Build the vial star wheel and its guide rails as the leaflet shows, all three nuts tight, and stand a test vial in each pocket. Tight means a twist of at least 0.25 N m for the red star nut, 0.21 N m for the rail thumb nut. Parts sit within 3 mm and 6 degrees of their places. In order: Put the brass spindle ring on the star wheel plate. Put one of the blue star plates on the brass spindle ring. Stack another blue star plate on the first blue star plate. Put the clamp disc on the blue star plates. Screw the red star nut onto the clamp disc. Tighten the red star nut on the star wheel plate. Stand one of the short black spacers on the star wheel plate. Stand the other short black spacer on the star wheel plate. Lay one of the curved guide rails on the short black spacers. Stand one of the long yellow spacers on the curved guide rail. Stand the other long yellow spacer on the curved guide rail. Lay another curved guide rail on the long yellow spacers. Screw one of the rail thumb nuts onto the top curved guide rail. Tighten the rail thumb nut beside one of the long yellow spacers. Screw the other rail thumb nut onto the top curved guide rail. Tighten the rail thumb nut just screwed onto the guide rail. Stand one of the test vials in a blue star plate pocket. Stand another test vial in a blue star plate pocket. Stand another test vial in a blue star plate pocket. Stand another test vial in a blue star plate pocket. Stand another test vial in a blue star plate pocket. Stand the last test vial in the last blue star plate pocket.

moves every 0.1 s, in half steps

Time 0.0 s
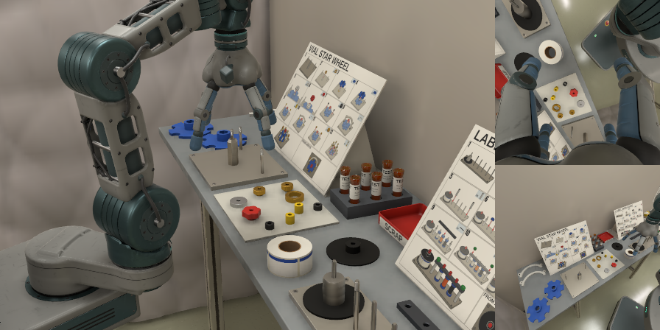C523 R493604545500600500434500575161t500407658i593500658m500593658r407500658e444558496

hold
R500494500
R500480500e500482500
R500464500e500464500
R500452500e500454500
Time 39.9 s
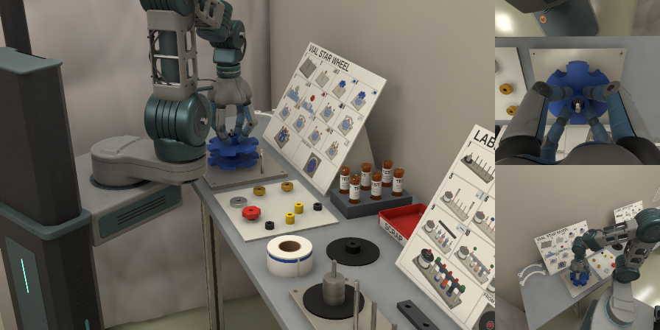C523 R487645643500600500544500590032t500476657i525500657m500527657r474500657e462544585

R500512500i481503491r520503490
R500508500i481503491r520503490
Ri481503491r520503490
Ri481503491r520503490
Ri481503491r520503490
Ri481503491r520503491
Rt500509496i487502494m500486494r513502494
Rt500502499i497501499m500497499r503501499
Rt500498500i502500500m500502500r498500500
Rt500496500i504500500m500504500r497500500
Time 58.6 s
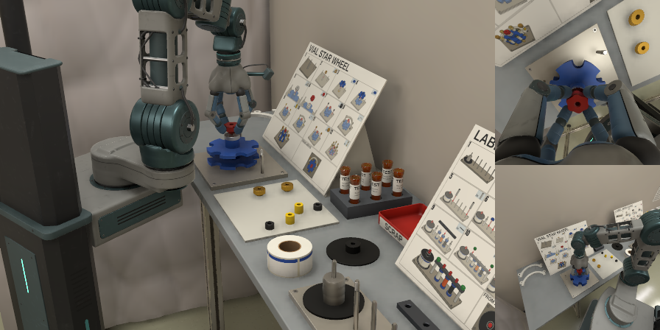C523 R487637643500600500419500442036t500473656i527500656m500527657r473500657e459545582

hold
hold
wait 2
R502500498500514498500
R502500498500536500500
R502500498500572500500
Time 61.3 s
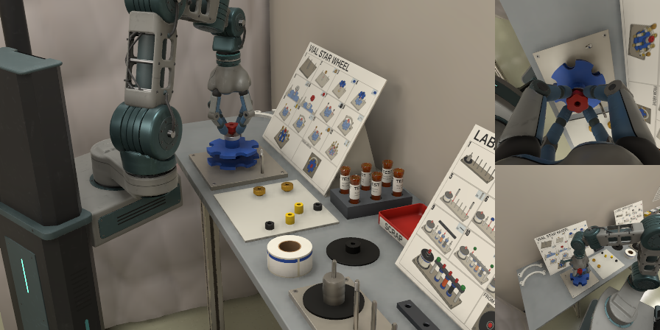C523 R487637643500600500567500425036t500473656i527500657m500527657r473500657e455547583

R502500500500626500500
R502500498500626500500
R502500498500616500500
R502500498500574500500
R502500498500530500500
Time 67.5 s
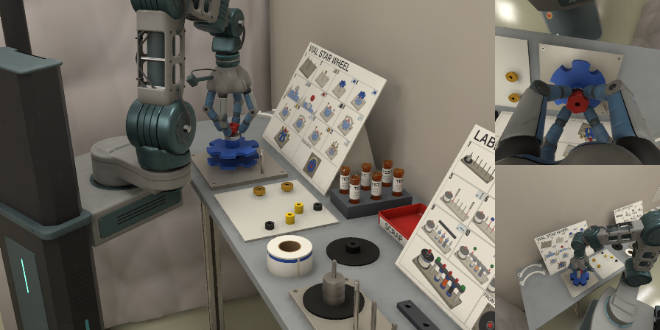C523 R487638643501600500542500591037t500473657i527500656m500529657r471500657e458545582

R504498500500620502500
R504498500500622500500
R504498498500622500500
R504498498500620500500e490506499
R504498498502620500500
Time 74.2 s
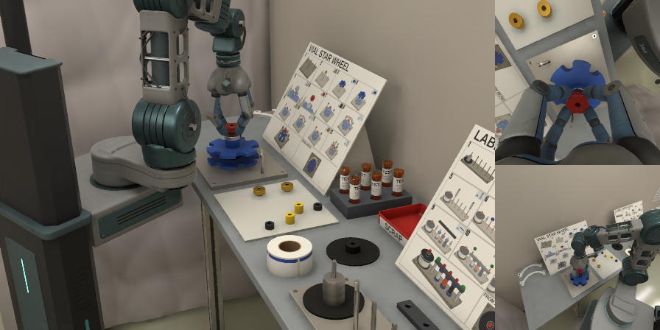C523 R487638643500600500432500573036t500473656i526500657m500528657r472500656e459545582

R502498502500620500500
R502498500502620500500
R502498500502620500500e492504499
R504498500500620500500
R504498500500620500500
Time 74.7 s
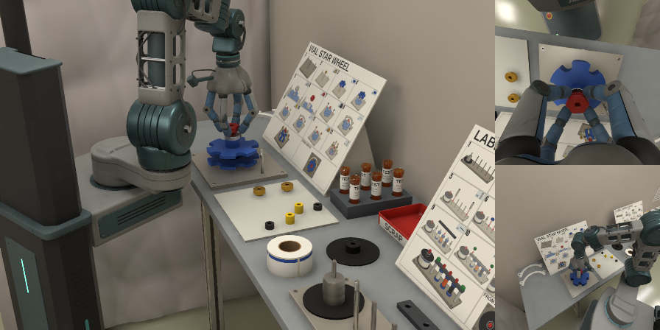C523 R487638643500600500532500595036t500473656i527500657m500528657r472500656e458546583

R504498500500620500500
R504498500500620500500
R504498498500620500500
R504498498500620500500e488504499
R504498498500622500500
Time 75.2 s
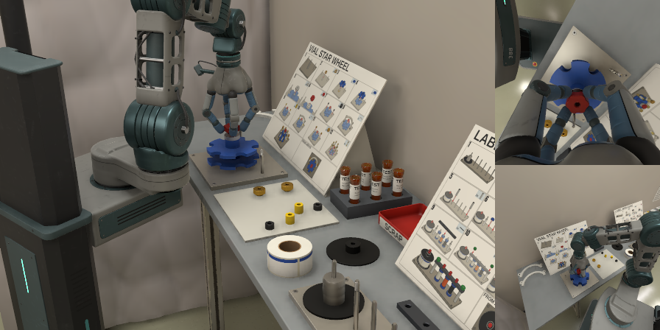C523 R487638643500600500600500507036t500473656i527500657m500528656r472500656e457546583

R502498498500622498500
R502498498500620500500
R502498496502620500500
R502498496500620500500
R502498498500620500500e490506501
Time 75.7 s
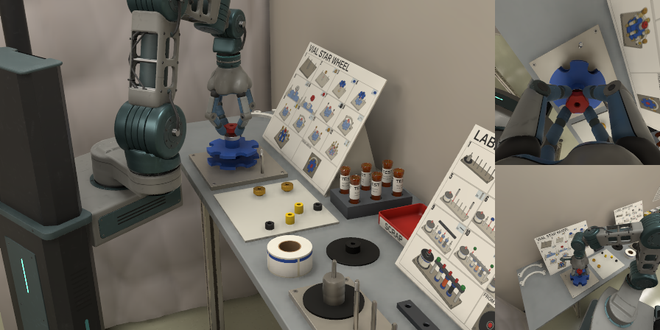C523 R487638643500600500552500415036t500473656i527500657m500528656r472500656e456547583

R502498498500620500500
R500498498500612500500
R500498498500572500500
R500498498500528500500
hold
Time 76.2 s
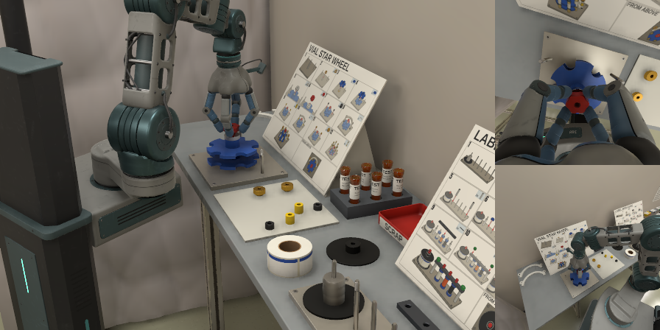C523 R487638643500600501480501402036t500473656i526500657m500528656r472500656e455548583

hold
Rt500505498i491500496m500492497r509500497
R500498498500496500500t500502499i497500499m500497499r503500499
R500498498500486500500t500499500i501500500m500501500r499500500
R500498498500470500500t500497500i503500500m500503500r497500500
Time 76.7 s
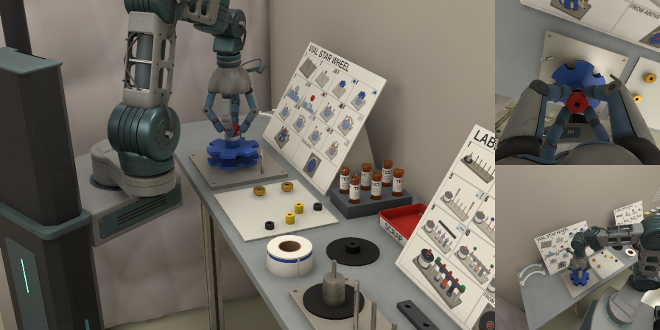C523 R487638643500600501486501401039t500471657i528500657m500529657r470500657e455547583

R500498498500436500500t500496500i505500500m500505500r496500500
R500500500500400500500m500504500
R500500500498382500500t500498500m500502500e502498502
R500500500500380498500i503500500m500501500
R498500500500380500500t500498500m500501500r499500500
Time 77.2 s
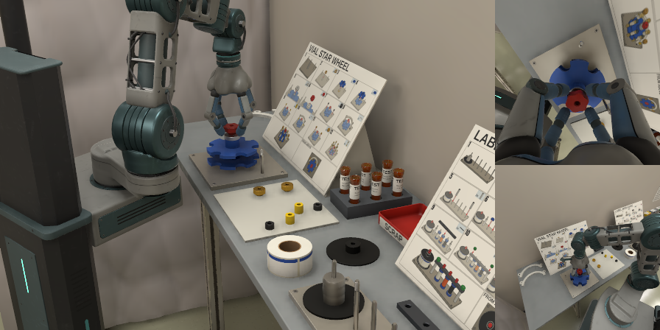C523 R487638643500600500563500422046t500468657i532500657m500533657r467500657e456547583

R500500500500380500500i502500500m500502500
R502500502500380500500t500498501r499500501
R500500500500380500500m500501501
R500500500498380500500
R500500500498380500500i501500500r499500500
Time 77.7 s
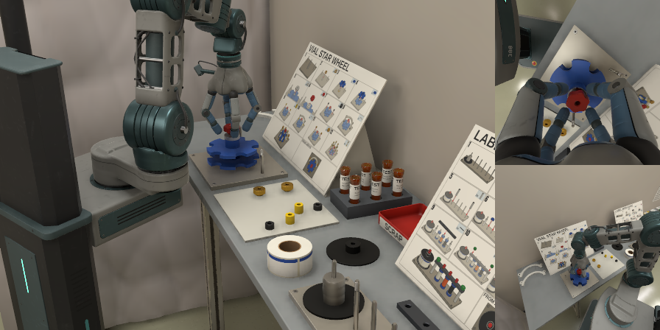C523 R487638643500600500596500530051t500465658i534500657m500535658r466500658e458546583

R500500500500380500500e498502500
R500500500500378500500
R498500500500378498500
R500500502500380500500
R500500500500380500500
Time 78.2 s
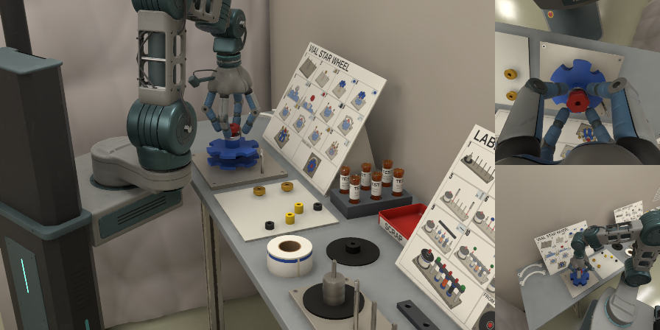C523 R487638643500600500518500598051t500465658i535500657m500535658r465500658e458545582

R500498500500380500500
R500500500500380498500
R500500500500380498500
R500500500500380500500
R500500500500380500500
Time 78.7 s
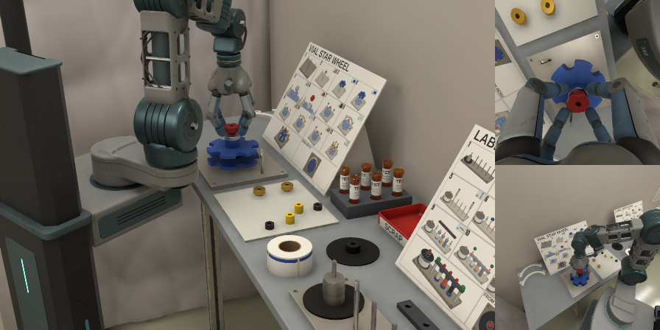C523 R487638643500600501421499562051t500465658i535500657m500535658r465500658e459545582

R500500500498380498500
R500500500500380498500
R500500500500380500500
R500500500500380500500
R500500502500378498500
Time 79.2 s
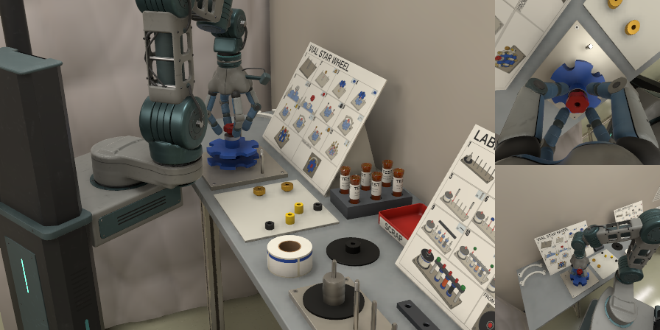C523 R487638643500600500405500469051t500465658i535500657m500535658r465500658e460545582

R500500500500388498500
R500500500500428500500
R500500500500472500500
hold
hold
Rt500505500i496500500m500494500r505500500
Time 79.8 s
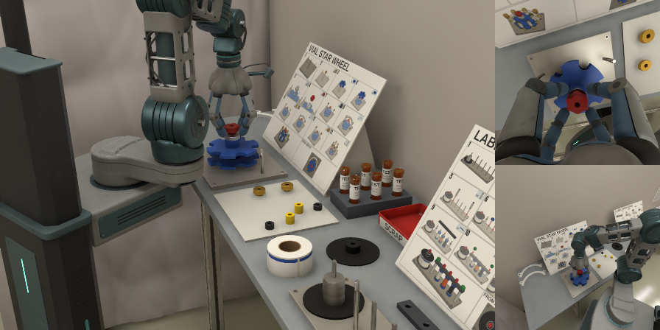C523 R487638643500600500435500424051t500465658i535500657m500535658r465500658e460545582

R500498500500502500500
Rt500505500m500494500r505500500
R500500500500506500500t500505500i496500501m500495500r505500500
R500500500500518500500i496500501r504500500
R500500500500536500500t500501500i495500500m500499499r501500500
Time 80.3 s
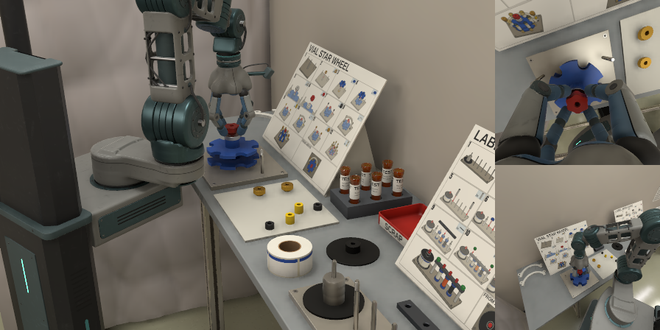C523 R487638643500600500430500428038t500472658i530500658m500529658r470500658e460545582

R500500500500570500500t500504498i496500498m500493497r505500498
R500502500500602500500t500507497i493500496m500488495r510500496
R500500500500616500500r511500496e492502503
R500500500500620500500t500507497i492500496m500487495r511500495
R500500500500620500500t500508497i490500496m500485494r513500495
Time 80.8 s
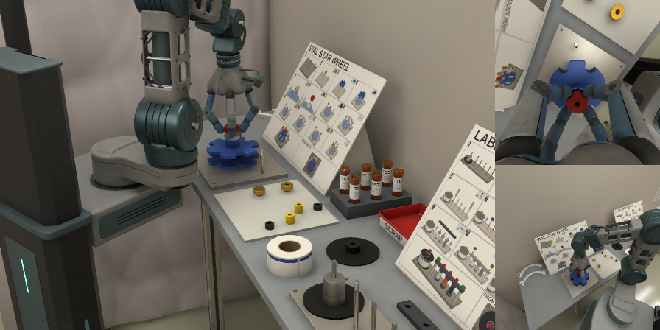C523 R487638643501600500400501506036t500473657i527500656m500528657r472500657e459545582

R502500500500620502500t500509496
R502498500500620500500r513500495
R502498500500620500500
R502500500500620500500
R502498500500620500500
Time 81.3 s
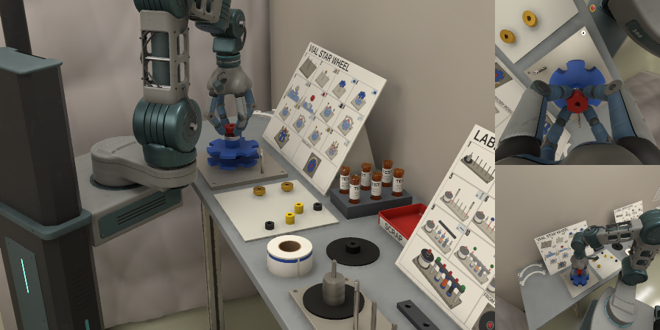C523 R487638643500600500458500591036t500473657i527500656m500528657r472500657e459545582

R502498500500620500500e492504501
R502498500500620500500
R502498500500622500500
R504500500500620500500
R502498498502620500500
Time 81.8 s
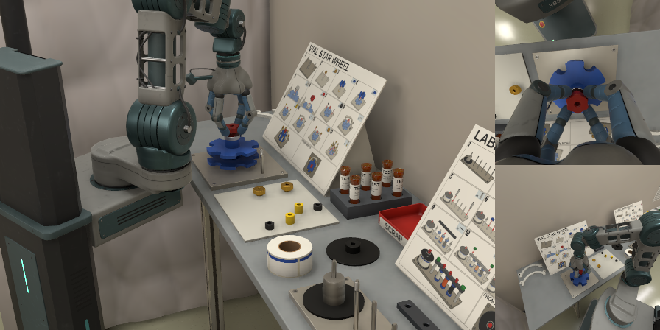C523 R487638643500600500560500580036t500473657i527500656m500527657r472500657e458546583

R502498498502620500500
R502498498500620500500
R502498498500620500500e490504503
R502498498500620500500
R502498498502620500500
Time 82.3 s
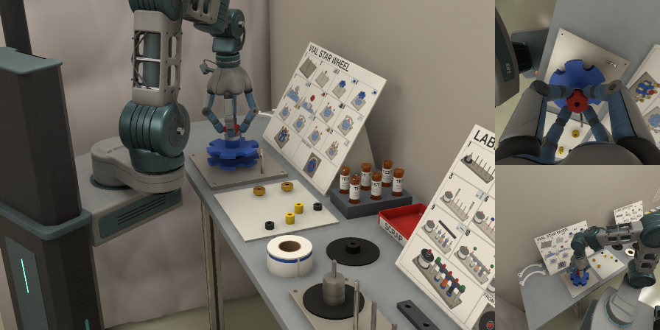C523 R487638643501600500599499484036t500473657i527500657m500527657r472500657e457546583

R502498498500620502500
R502498498500622500500
R502498498500620500500
R502498498500620500500e488506499
R502498498502620500500
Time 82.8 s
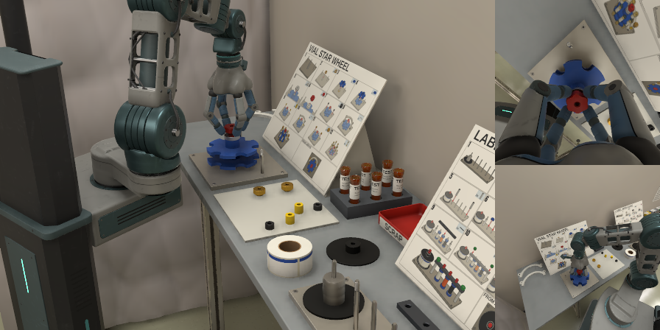C523 R487638643500600500533500406036t500473657i527500656m500527657r472500657e456547584

R500498498500612500500
R502498498500572500500
R500498498500530500500
Ri492500497m500485494r514500494
hold
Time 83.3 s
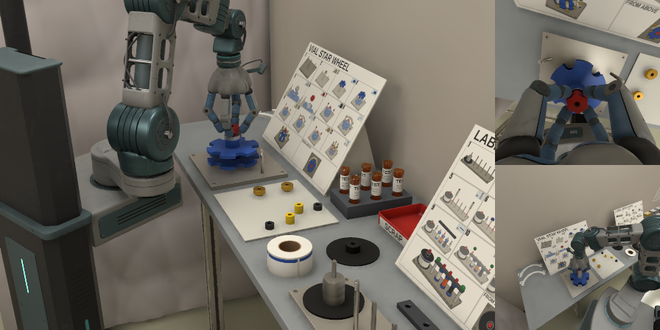C523 R487638643500600500478500402036t500473657i527500656m500527657r472500657e455548584

hold
R502498500500498500500t500505498i496500498m500492497r507500497
R502498500500494500500t500501500i499500500m500501500r499500500
R500498498500486500500t500498500i502500500m500502500r498500500
R500498498500470500500t500496500i504500500m500504500r496500500
R500500500500434500500t500494500i507500500m500507500r495500500
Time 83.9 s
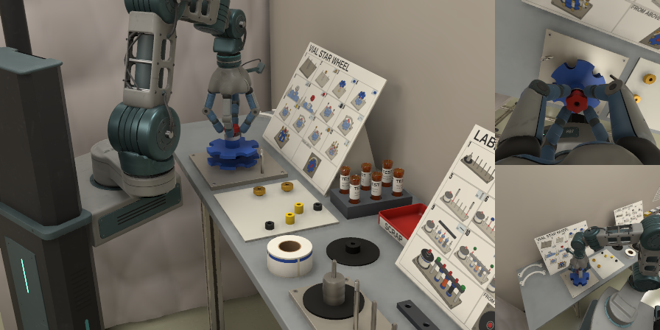C523 R487638643500600500489500401041t500470657i529500657m500529658r469500657e455547583

R500500500500400500500t500494500m500506500
R500500500500384500500t500496500
R500500500500380500500t500499500i502500501e500498500
R500500500500380500500
R500500500500380500500
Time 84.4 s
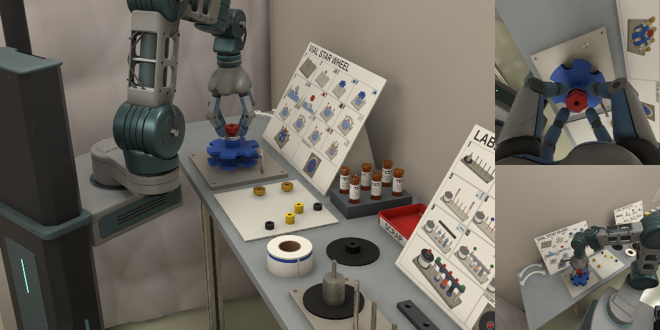C523 R487638643500600500578500437052t500465657i535500657m500535658r465500658e456547583

R500500502500378500500
R500500500500378500500
R500500500500380500500
R500500500500380500500
R500500502500380500500
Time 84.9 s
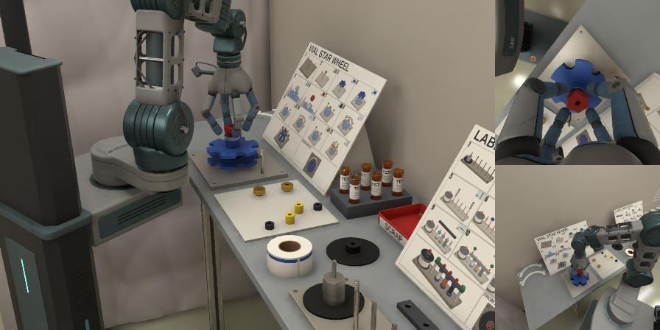C523 R487638643500600500592500540051t500465657i535500658m500535658r465500658e458545583

R500500500500380498500
R500500500500380498500e498502500
R500500500498380500500
R498500500498380500500
R500500502500380500500
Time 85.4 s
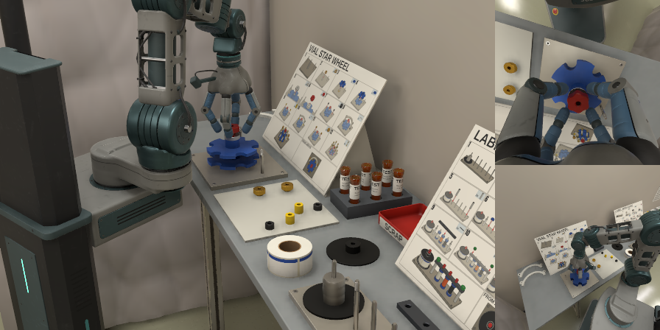C523 R487638643500600500518500598051t500465657i535500658m500535658r465500658e459545583

R500500500500380500500
R500498498500378500500
R500500500500378498500
R500500500500380498500
R500500500500380500500
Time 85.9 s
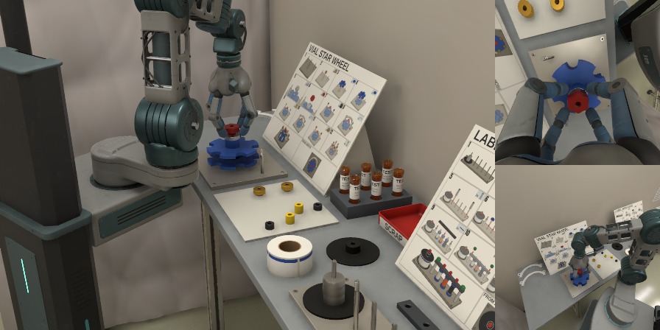C523 R487638643500600500415500553051t500465657i535500658m500535658r465500658e460545582

R500500500500380500500
R500500500500380500500
R500500500500380498500
R500500500500380498500
R500500500500388500500
